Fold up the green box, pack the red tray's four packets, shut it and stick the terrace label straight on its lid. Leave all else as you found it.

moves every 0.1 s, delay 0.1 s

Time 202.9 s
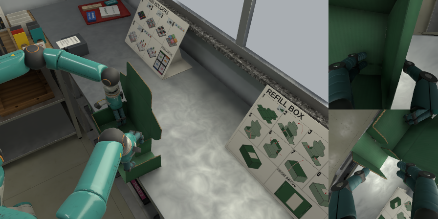C546 R476697391515586548528449582063t500459645i512539647m488539647e452630292 L449726462496600505447494585073t500545645i512455646m488455646e379657477

R508535470514532521500t500497500
R507542475514531521500
R507547484514527520500
R506549491513522519500e504512501
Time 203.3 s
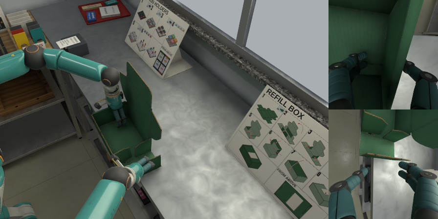C546 R479710377516580558575452545070t500456645i512543647m488543647e446636279 L449726462496600504447494585072t500545645i512456647m488456646e379657477

R504542496509516515500
R503529499506510509500
R502516501503505504500 Li500500501
hold
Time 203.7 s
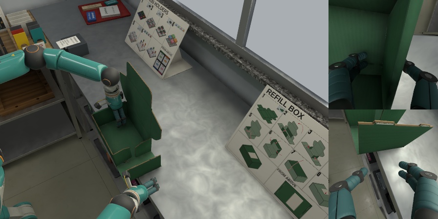C546 R480726375515574566592465518070t500456645i512543647m488543647e448641280 L449726462496600504447495585072t500545645i512456647m488456647e379657477

Li500500501
Li500500501m500492501
Li500500501
Li500500499
R501502502500500501500 Li500500499
R501505506501501501500 Li500501500
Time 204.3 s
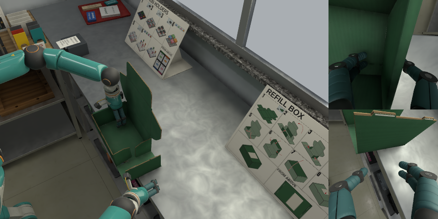C546 R480727375516573566593466516070t500456645i512543647m488543647e449641281 L449726462496600504447495585072t500545645i512456647m488456646e379657477

R500508511502502501500 Li500500501
R498510517502502501500
R496507519502501501500 Lm500493502
R495501520502500500500
